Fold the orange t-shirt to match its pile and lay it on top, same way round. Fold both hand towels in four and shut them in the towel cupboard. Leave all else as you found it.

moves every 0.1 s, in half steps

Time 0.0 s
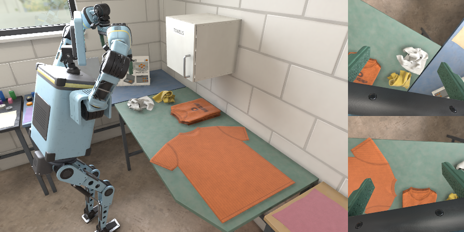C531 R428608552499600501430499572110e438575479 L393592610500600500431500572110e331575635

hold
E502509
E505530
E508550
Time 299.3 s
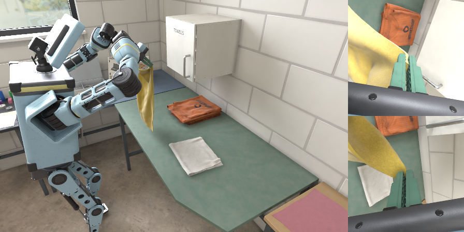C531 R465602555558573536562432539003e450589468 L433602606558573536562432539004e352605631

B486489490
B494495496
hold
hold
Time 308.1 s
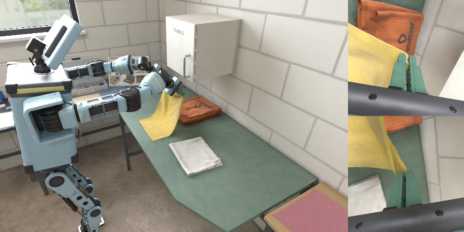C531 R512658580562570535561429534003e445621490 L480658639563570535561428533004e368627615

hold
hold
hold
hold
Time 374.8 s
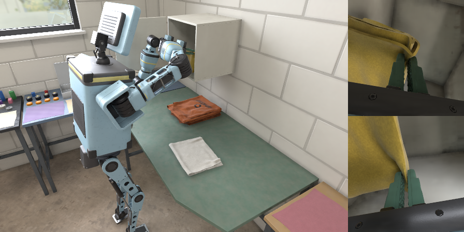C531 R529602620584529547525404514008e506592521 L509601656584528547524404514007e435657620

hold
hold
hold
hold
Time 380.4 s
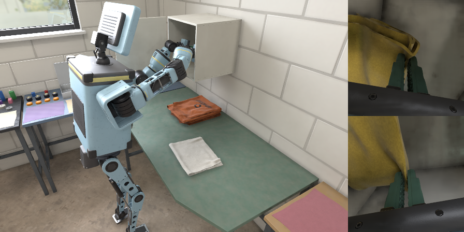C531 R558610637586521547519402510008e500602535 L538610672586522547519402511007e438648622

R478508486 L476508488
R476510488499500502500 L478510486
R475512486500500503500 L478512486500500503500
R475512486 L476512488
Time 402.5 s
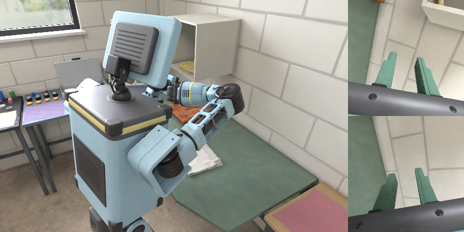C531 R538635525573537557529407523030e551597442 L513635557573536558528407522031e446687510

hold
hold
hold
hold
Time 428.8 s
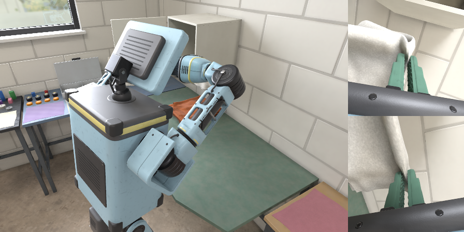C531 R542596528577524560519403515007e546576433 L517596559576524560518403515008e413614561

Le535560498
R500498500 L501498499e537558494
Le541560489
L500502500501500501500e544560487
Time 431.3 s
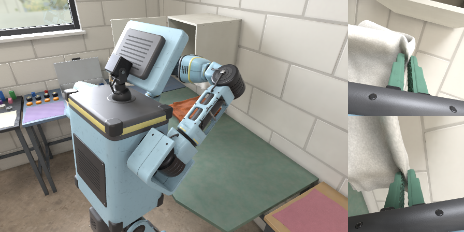C531 R542595528577524560518403515007e546576433 L517595559576524560519403515008e460658529

B502506499
B502509498
B503512497
B504515497
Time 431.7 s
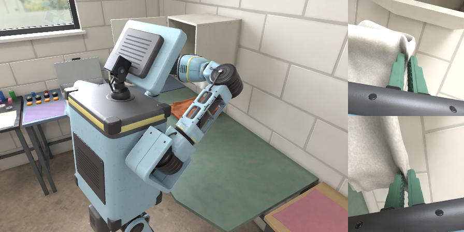C531 R541595530577524559519403515007e544576436 L516595562576524560519403515008e459658532

B505518496
B506520495
B506523495
B507525495
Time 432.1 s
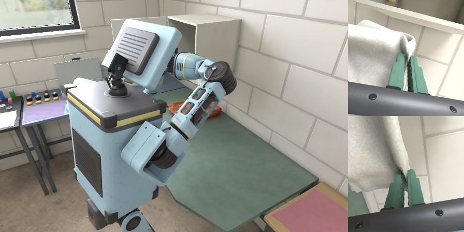C531 R538595537578524558519403514007e539576442 L513595569577524559519403515008e456658540

B508528494
B508530493
B508532492
B509533492
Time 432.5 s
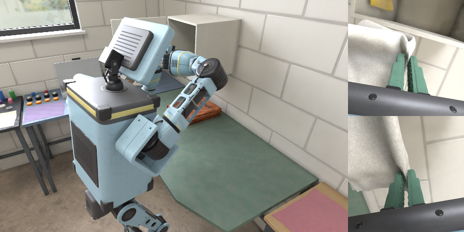C531 R534596547579524556519403514007e533576452 L510595580578524557519403514008e451658552

B510535492
B510536492
B510538492
B511538492
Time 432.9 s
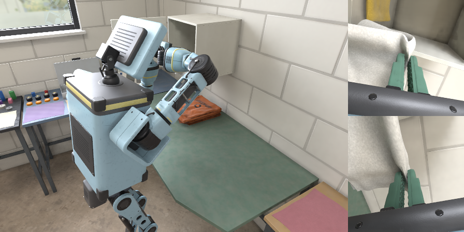C531 R529596560580524554519403514007e526576465 L506595593580524555520403514008e447658566

B511538492
B511538491
B510539491
B510538491
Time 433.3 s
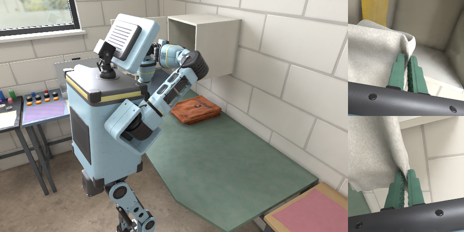C531 R524596573582524552520403513007e518576478 L502595607581524553520403513008e442658582

B510538492
B510537492
B510536492
B510535492
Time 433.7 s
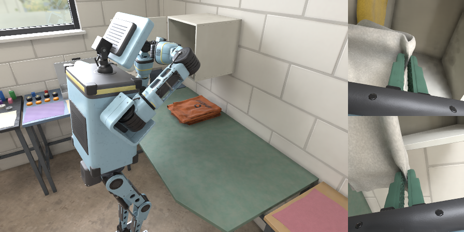C531 R519595586583524550520403513007e511576491 L497595621583524551520403513008e437658597

B510534492
B509532493
B508530493
B507528494
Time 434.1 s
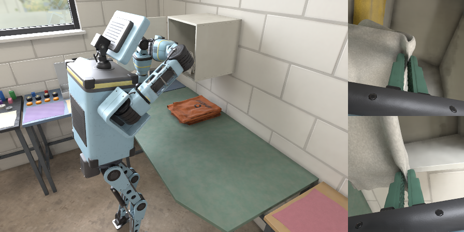C531 R515596598584524548520403512007e505576503 L495596633584524549521403512008e434658610

B507526494
B507523495
B506520495
B505518496
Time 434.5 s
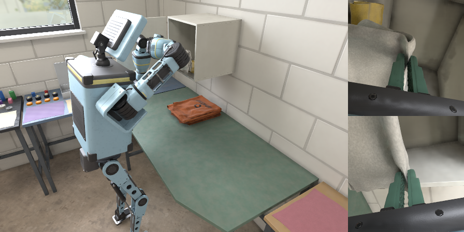C531 R513596606585524547520403512007e501576512 L493596641585524548521403512008e432658620

B504515497
B503512498
B502509498
B501506498
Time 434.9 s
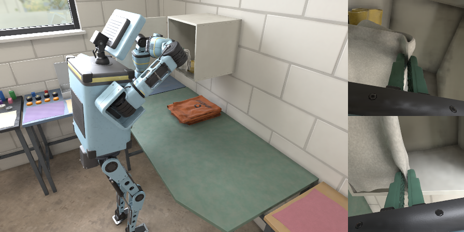C531 R512595611586524546520403512007e499576516 L492595646585524547521403512008e431658625

hold
hold
hold
hold
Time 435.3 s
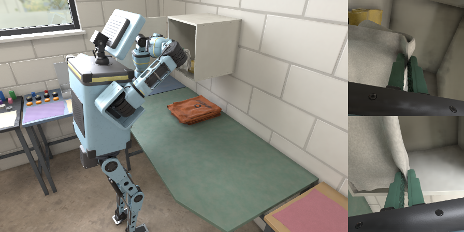C531 R512595611586524546521403512007e499576516 L492595646585524547521403512008e431658625

hold
hold
hold
E501498
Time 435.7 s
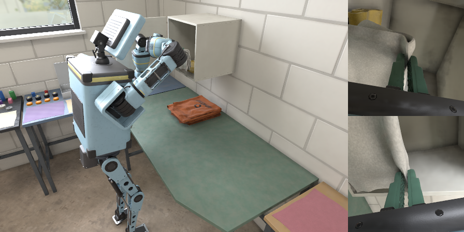C531 R512595611586524546521403512007e499576517 L492595646585524547521403512008e430658625

E507484
E516461
E522444
E521446
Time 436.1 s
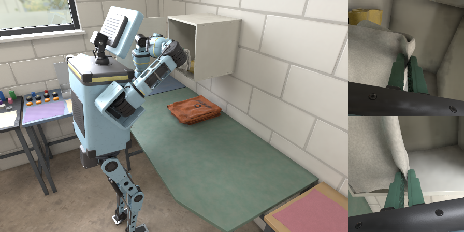C531 R512595611586524546521403512007e499576517 L492595646585524547521403512008e430658625

hold
hold
hold
hold
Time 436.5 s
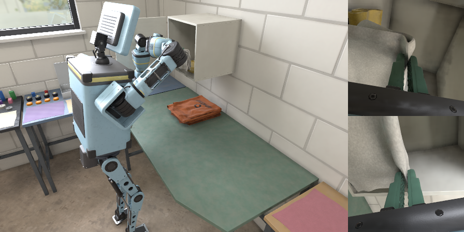C531 R512595611586524546521403512007e499576517 L492595646585524547521403512008e430658625

hold
hold
hold
hold
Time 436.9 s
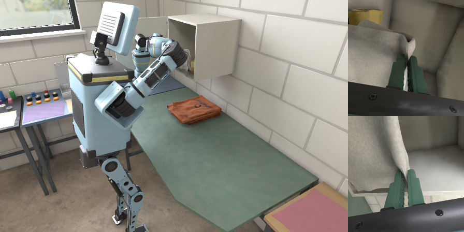C531 R512595611586524546521403512007e499576517 L492595646585524547521403512008e430658625

R537500521501500498500 L537500521
R575502542 L575502542501500498500
R590504552501498498500 L590504552503500497500
R588502551503498497500 L590502552
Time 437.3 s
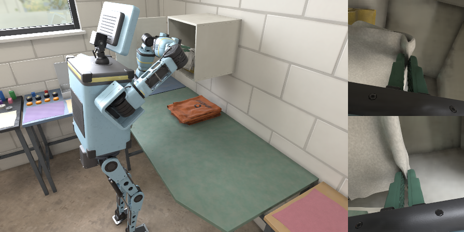C531 R522596617586523546520403511007e500580519 L502596652585523547520403511008e431656626

R585500548 L585500551503500497500e514472499
R581500547503498497500 L582500548e517470496
R567504538501498496500 L567502538503500497500
R555506531501500496500 L555504531503500497500
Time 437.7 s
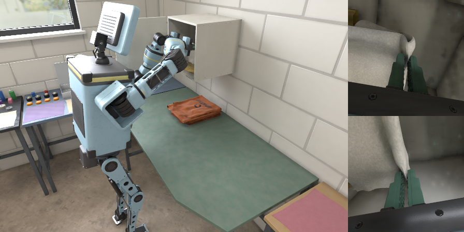C531 R542596628586521547519402511007e500587525 L522596664585522547519402510008e434649626

R548504527503500497500 L546504526503500497500
R546504526503500497500 L545504525
R547504524 L547506524503500497500
R547506524503500497500 L547504524
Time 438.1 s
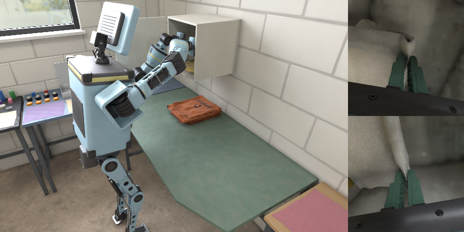C531 R552597634586520547517402509007e498592531 L533597669586519548517402509008e436644627

R548504527 L546504526
R546504526501500496500 L546502526503500497500
R542504525 L542502525
R540506524 L539504522
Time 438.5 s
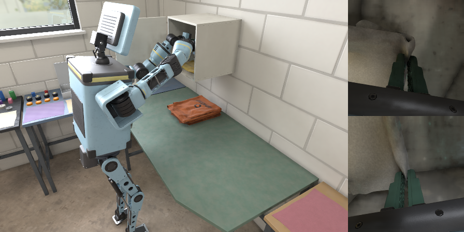C531 R562598640586518547516402509007e493599540 L543598675586518548516402508008e438635626

R528502516 L527502515501500498500
R510500506 L510500506
R501498498501500498500
hold
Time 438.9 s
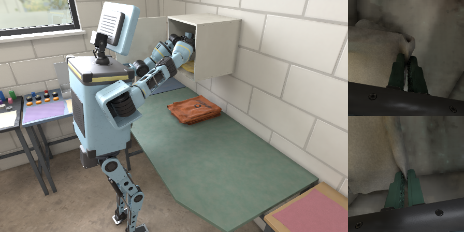C531 R566599642586517547515402508007e488602546 L546598677586517548515402508008e439631626

hold
hold
hold
L500500500
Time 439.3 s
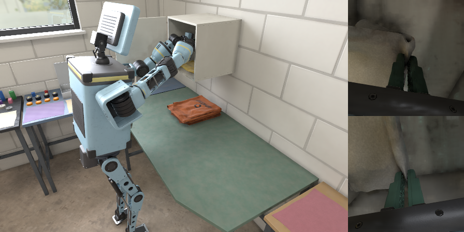C531 R566599642586517548515401508007e488602545 L546599677586517548515402508008e439631626

L500500500
hold
hold
hold
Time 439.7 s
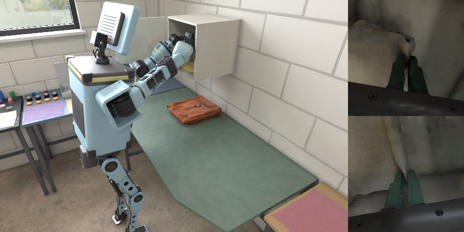C531 R566599641586517548515401508007e488602545 L546599677586517548515402508008e439631626

hold
hold
hold
hold
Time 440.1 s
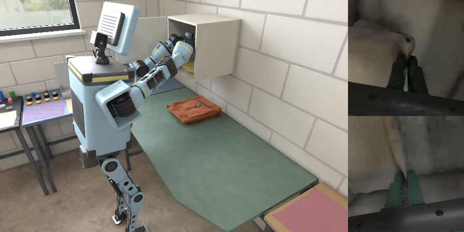C531 R566599641586517548515401508007e488602545 L546599677586517548515402508008e439631626

hold
hold
hold
hold
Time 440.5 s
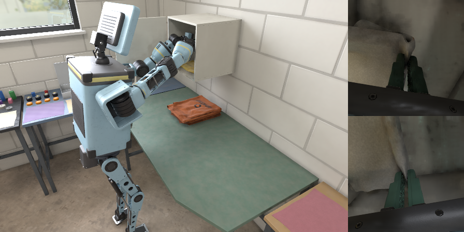C531 R566599641586517548515401508007e488602545 L546599677586517548515402508008e439631626

R500512500501500498500 L500512500500500497500
R499526502503500497500 L498522499501500496500
R499532502 L499530502
R496528499501500496500 L496524499503500497500
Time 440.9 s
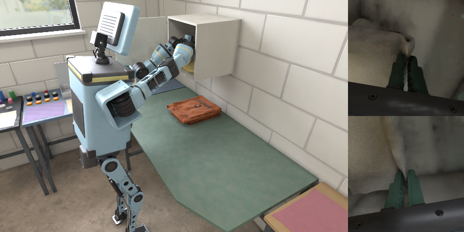C531 R566603642587516548514401507007e491604544 L546603677586516548514401508008e438636626

R478522489 L478520489
R461518478 L461516478
R451512472 L451512472e484560491
R445516469 L445514469
